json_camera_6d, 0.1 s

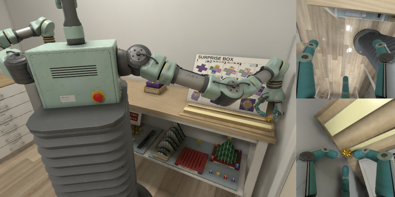R 590 83 855, 16 91 37, 1 -38 93, 44, tips 0 -30 132, 26 15 133, -26 15 133. L -551 -183 1073, 4 90 44, 99 -8 6, 142, tips 0 82 147, 71 -41 147, -71 -41 147. Base. Camera 1342, -4 -90 -44
{"right": {"position": [0.590, 0.083, 0.855], "rotation": [-0.987, 0.147, 0.068, 0.007, -0.379, 0.925], "gripper": 0.044, "thumb": [0.000, -0.030, 0.132], "index": [0.026, 0.015, 0.133], "middle": [-0.026, 0.015, 0.133]}, "left": {"position": [-0.551, -0.183, 1.073], "rotation": [-0.094, -0.436, 0.895, 0.995, -0.081, 0.065], "gripper": 0.142, "thumb": [0.000, 0.082, 0.147], "index": [0.071, -0.041, 0.147], "middle": [-0.071, -0.041, 0.147]}, "base": [0.000, 0.000, 0.000]}

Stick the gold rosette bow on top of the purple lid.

{"right": {"position": [0.590, 0.091, 0.859], "rotation": [-0.987, 0.147, 0.068, 0.007, -0.380, 0.925], "gripper": 0.044, "thumb": [0.000, -0.030, 0.132], "index": [0.026, 0.015, 0.133], "middle": [-0.026, 0.015, 0.133]}, "left": {"position": [-0.550, -0.183, 1.073], "rotation": [-0.094, -0.436, 0.895, 0.995, -0.082, 0.064], "gripper": 0.142, "thumb": [0.000, 0.082, 0.147], "index": [0.071, -0.041, 0.147], "middle": [-0.071, -0.041, 0.147]}, "base": [0.000, 0.000, 0.000]}
